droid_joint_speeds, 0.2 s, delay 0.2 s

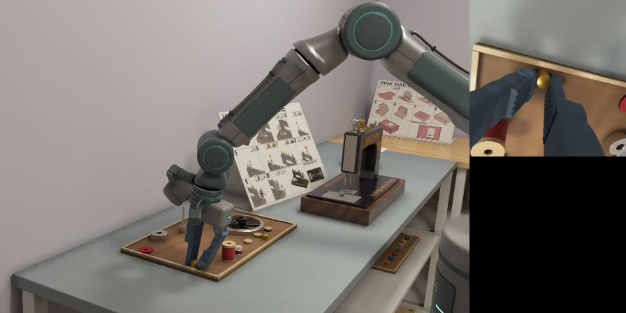R joints -4 51 87 -8 34 123, 691 29 21, 16 -7 -99, 91 -38 17, 15. Torso joints 167. Base. Camera 498 1157 521, 10 -97 -23, -99 -11 5

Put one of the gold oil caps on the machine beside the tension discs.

[0.03, -0.30, 0.07, 0.03, 0.24, -0.01, 0.86, 0.000, 0.000, 0.000, 0.00]
